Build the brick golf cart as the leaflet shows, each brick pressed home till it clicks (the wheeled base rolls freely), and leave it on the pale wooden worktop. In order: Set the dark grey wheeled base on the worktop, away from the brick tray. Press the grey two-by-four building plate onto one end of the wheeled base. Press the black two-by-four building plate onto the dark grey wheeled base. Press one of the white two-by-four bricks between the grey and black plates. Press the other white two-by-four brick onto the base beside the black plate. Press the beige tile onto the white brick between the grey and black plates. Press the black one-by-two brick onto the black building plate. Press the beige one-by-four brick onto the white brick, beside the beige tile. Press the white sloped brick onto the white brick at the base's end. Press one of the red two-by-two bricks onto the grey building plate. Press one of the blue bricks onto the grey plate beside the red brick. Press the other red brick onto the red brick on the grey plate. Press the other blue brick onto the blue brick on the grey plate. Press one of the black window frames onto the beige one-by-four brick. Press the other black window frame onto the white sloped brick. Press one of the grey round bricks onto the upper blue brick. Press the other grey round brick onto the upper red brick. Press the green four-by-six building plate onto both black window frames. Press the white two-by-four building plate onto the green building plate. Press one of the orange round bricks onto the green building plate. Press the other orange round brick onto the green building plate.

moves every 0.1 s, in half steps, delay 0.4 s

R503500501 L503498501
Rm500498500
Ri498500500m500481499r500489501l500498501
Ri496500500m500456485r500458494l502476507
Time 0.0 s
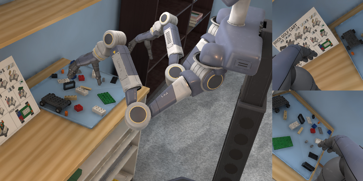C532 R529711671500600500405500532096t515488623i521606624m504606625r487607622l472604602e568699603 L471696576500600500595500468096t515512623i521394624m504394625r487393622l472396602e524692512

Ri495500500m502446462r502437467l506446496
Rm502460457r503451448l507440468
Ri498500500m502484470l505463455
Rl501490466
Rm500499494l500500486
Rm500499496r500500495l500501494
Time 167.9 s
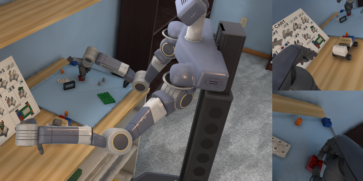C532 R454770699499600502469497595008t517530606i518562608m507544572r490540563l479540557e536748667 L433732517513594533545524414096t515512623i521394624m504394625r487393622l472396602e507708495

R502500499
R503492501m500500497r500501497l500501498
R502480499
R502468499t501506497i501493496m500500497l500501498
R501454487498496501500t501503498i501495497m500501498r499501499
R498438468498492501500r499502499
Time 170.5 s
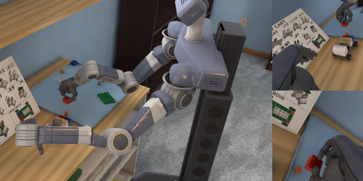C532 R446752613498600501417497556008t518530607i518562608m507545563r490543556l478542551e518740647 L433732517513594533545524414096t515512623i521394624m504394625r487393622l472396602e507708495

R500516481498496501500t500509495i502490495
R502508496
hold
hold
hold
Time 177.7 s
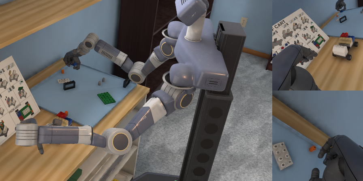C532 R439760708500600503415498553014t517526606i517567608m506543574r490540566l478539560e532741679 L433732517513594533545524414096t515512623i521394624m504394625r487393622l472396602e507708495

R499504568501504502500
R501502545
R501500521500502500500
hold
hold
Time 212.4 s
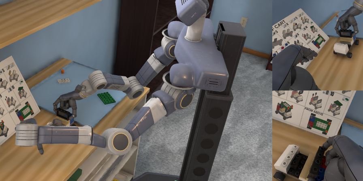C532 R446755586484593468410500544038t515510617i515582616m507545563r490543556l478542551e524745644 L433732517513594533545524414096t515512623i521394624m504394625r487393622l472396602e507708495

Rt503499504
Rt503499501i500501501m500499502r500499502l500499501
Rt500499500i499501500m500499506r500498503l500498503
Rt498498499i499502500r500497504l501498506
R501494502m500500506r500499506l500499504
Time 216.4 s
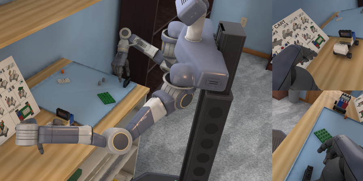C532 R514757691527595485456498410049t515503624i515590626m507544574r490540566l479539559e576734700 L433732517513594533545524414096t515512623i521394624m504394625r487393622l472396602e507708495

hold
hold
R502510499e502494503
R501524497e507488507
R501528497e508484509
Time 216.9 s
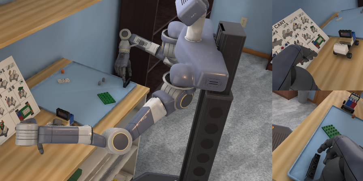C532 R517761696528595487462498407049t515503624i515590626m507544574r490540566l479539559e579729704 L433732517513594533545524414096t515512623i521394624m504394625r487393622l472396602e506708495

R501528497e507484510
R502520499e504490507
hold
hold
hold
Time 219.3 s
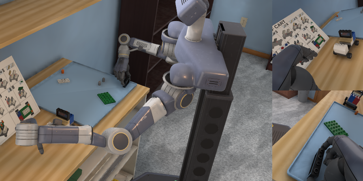C532 R517768695528595487462498407039t516511618i515585618m507544573r490540564l479539558e581726706 L433732517513594533545524414096t515512623i521394624m504394625r487393622l472396602e506708495

R502496499t500511499i501486498m500500497r500500497l500500498
R502492499t501514498i502484497m500500497l500501498e500490507
R499484496t501515498i502484497m500500497r500501498e502480513
R497474492500504500500t501516498i502483497m500501498l500501499e503476515
R489468479500510500500t501517498m500501498r499501499l500501499e501486509
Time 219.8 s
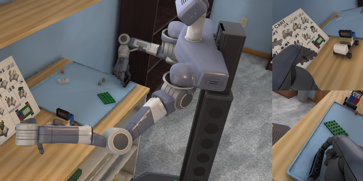C532 R517768695528595487462498407039t516510617i515584618m507544568r490540560l479540555e581726706 L433732517513594533545524414096t515512623i521394624m504394625r487393622l472396602e507708495

R471470452498518501500r499501499l500501499e498506497
R456476429498528501500e494520487
R451480418499532503500e492528484
R449480414498534504500i502483496m500500499r500501499l500500499e487538477
R449480414498534504500e482538476
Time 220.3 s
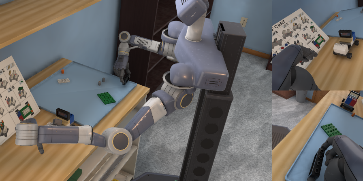C532 R515763693528595486459499409039t516510617i515583618m507545564r490541558l478541552e582722708 L433732517513594533545524414096t515512623i521394624m504394625r487393622l472396602e507708495

R449480414499534503500e480528480
R449482414499534503500e476522485
R449482414498534504500e468520488
R449482414498536504500e460518490
R450480413499536503500
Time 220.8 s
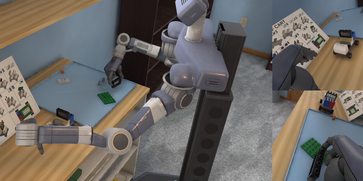C532 R501757670521595478434497425039t516510617i516582618m507545563r490542556l478542551e579730703 L433732517513594533545524414096t515512623i521394624m504394625r487393622l472396602e506708495

R450480413499534503500
R449482414499534503500
R449482414501534504500
R449482414501534504500
R449482414499536503500
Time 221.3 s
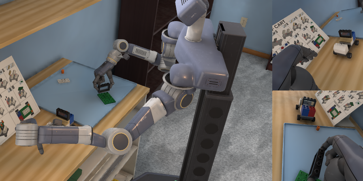C532 R486752646510596472413495450039t515509617i516582618m507545562r490542556l478542551e569735700 L433732517513594533545524414096t515512623i521394624m504394625r487393622l472396602e507708495

R450482416501536502500
R449482414502536503500e386482443
R449482414502536503500e390474434
R449482414501534504500e395470420
R447482412499534503500e405466409
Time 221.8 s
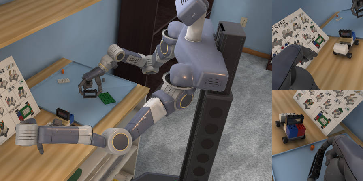C532 R470747621498596471402492480039t515509617i516582618m507545562r490542556l478542551e544737693 L433732517513594533545524414096t515512623i521394624m504394625r487393622l472396602e507708495

R447480412499534503500e414458398
R450480413502534503500e427454392
R452486412502534503500e442454385
R454500415502532503500e462460391
R462530431499526503500e484478410
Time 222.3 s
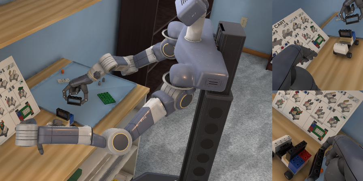C532 R455742597487596475401491513039t515509617i516582618m507545562r490542556l478542551e514730673 L433732517513594533545524414096t515512623i521394624m504394625r487393622l472396602e507708495

R475552454499518503500e500496438
R489552479501508502500
R498538497500502500500
R501518502
hold
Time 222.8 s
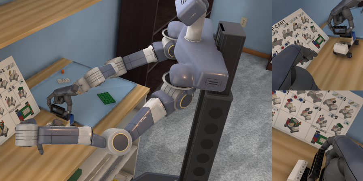C532 R442740576479596481409488540039t515509617i516582617m507545562r490542556l478542551e500719644 L433732517513594533545524414096t515512623i521394624m504394625r487393622l472396602e507708495

hold
hold
hold
hold
hold
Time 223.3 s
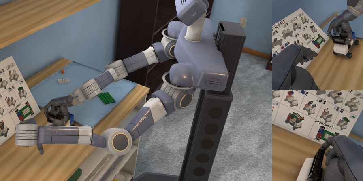C532 R439750571478596483412488546039t515509617i516582617m507545562r490542556l478542551e502720640 L433732517513594533545524414096t515512623i521394624m504394625r487393622l472396602e507708495

R502498503
hold
hold
R502500503492502496500
R502500503486502493500
R501504502490502495500
R503508501
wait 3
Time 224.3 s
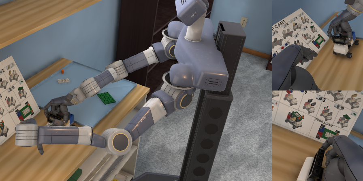C532 R439751571480595478412493547039t515509617i516582617m507545562r490542556l478542551e502721641 L433732517513594533545524414096t515512623i521394624m504394625r487393622l472396602e507708495

hold
hold
R501508502
R500516500t503527496i502475493m500500501l501500501
R500522500t504536492i504467489
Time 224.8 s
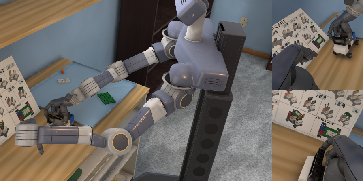C532 R439752571481595477412494548039t515509617i516582617m507545562r490542556l478542551e503722641 L433732517513594533545524414096t515512623i521394624m504394625r487393622l472396602e507708495

R501526502i504467488
R501524502t505536490i505467487r500501500
Rt503536489i505467489m500500499
hold
hold
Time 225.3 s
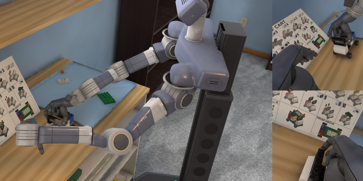C532 R439753571480595476412494547038t515510617i515582617m507545563r490542556l478542551e503723641 L433732517513594533545524414096t515512623i521394624m504394625r487393622l472396602e507708495

R503510505
R504502507
R503500505
hold
R502502503498500501500
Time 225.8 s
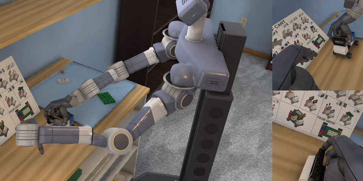C532 R438753570481595477412494547038t515510616i515582616m507545562r490543556l479542551e503722640 L433732517513594533545524414096t515512623i521394624m504394625r487393622l472396602e507708495

hold
hold
hold
R501500502t502521496i503481496
R501498502t500502500i500498500
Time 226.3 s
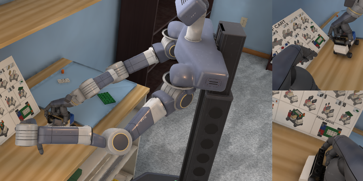C532 R439753571481595477412494548038t515510616i515582617m507545562r490543556l479542551e503723641 L433732517513594533545524414096t515512623i521394624m504394625r487393622l472396602e507708495

Rt500499502i500501502
Rt500499504i500502505
Rt501499506i500502506
Rt500500504i500501504
hold
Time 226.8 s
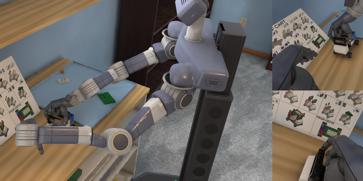C532 R439753571481595477412494548039t515510616i515583617m507545562r490543556l479542551e503723641 L433732517513594533545524414096t515512623i521394624m504394625r487393622l472396602e507708495

Rt500500501
hold
R503498505501498497500t500499500
R504496507503494491500
R503494505505492490500m500500502r500499501l500499501
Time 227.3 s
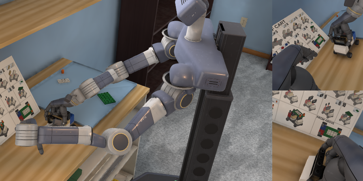C532 R439753571481595476412494548043t515507622i514586623m507545562r490543556l479542551e503723641 L433732517513594533545524414096t515512623i521394624m504394625r487393622l472396602e507708495

R504496502t500499500i500502500m500499506r500499502
Rm500498507r500497504l501497503
Rt500499500m500499507r500498507l501498506
Ri500501500m500500506l500499505
Rt500503495i500496492r500500505l500500505
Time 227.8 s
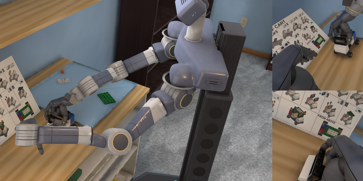C532 R439752572487597478410498544044t515506622i514586623m507545563r490543557l478542552e502722641 L433732517513594533545524414096t515512623i521394624m504394625r487393622l472396602e507708495

Rt500504493
Rt500505492
Rt500508497i501495501
Rt502519501i503481500m500500498r500500498l500500498
Rt503531498i505467493m500500497r500500497l501500497
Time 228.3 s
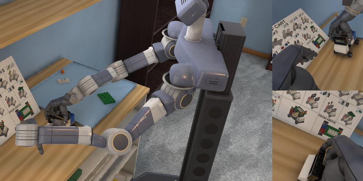C532 R439752572487597478410498544043t515506621i514586622m507543573r490540565l479539558e502722641 L433732517513594533545524414096t515512623i521394624m504394625r487393622l472396602e507708495

R502500503t504536494i505464489m500500497r500500497
Rt503536490i504466487m500500497r500500497l501501497
R501504502m500500497r500500497
Rm500500497r500500497l500500498
Rm500500497r500500497l500500498
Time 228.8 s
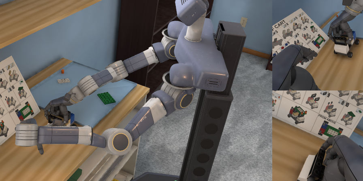C532 R440752572487597478410498544038t516510617i515583618m507543573r490540565l479539559e502722641 L433732517513594533545524414096t515512623i521394624m504394625r487393622l472396602e507708495

R502504503
Rt504536490m500500497r500501497l500501498
hold
R501504502
R501506502m500501498r499501499l500501499
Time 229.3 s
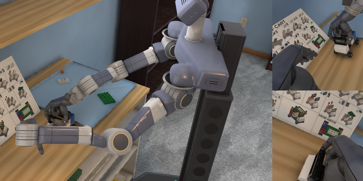C532 R439752572487597478410498544037t515511617i515582618m507544567r490540560l479540554e502722641 L433732517513594533545524414096t515512623i521394624m504394625r487393622l472396602e507708495

R501508502498502501500e497498502
R502512503
R502514503497500502500r500501499l500501499
R502514503495500503500
R502514503497502502500
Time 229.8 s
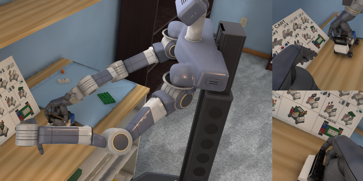C532 R439752572487597478410498544037t515511617i515582618m507544564r490541557l479541552e502722641 L433732517513594533545524414096t515512623i521394624m504394625r487393622l472396602e507708495

R502512503
R502506503
R503500505
hold
R502500503
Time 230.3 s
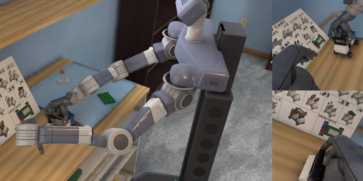C532 R439753572485595474410498544038t516510617i515582617m507545563r490542556l478542551e503723644 L433732517513594533545524414096t515512623i521394624m504394625r487393622l472396602e507708495

hold
hold
hold
R501498502t502526495i503475493
Rt501508499i501492499
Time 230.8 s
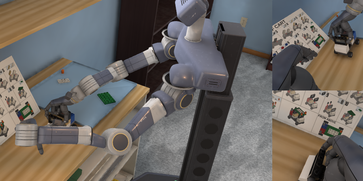C532 R440752572486596474410498544038t515510617i515582617m507545563r490542556l478542551e503723644 L433732517513594533545524414096t515512623i521394624m504394625r487393622l472396602e507708495

Rt500499502i500501502
Rt500499503i500502504
R503496501t500498506i500501506
R503494501t499499505i500501505
R501492502t500499503
